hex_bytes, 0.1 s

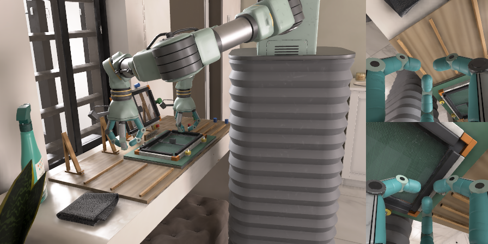R -5 452 1401, 0 100 0, 45 0 90, 23, tips 0 -19 133, 17 10 133, -17 10 133. L -184 361 974, 0 100 0, -90 0 44, 22, tips 0 19 133, 16 -10 133, -17 -10 133. Base. Camera 504, -1 28 96, 100 3 0

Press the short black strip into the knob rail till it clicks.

80080082C800800800D77800800800800800800800800800800800800800800800D79800800800800800800800800800800800800
